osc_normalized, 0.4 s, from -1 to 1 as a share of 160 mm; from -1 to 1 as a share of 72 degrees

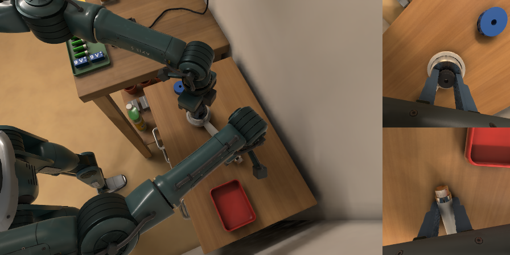R 621 -176 16, 0 2 -100, -96 -27 -1, 23. L 579 -28 55, 0 0 -100, 81 59 0, 27. Base. Camera 472 -304 636, 11 37 -92, 92 -38 -5

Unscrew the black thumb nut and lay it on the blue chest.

[0.000, 0.000, 0.000, 0.000, 0.000, 0.000, 0.98, -0.005, 0.003, 0.000, 0.003, -0.002, 0.636, 0.99, 0.000, 0.000, 0.000]
